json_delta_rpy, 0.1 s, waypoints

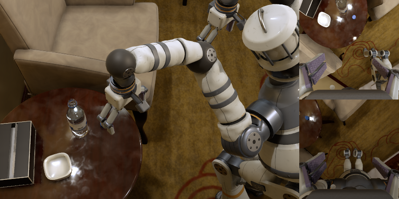R 339 57 953, 0 0 -100, 0 -100 0, 120. L 338 451 944, -2 -1 -100, 1 -100 1, 120. Camera -56 773 1831, 37 -39 -85, -70 -72 3

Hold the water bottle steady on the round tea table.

{"right": {"position": {"x": 0.1, "y": 0.1, "z": -0.1}}, "left": {"position": {"x": 12.4, "y": 0.6, "z": -16.5}, "rotation": {"roll": -1.9, "pitch": 5.1, "yaw": 3.8}}}
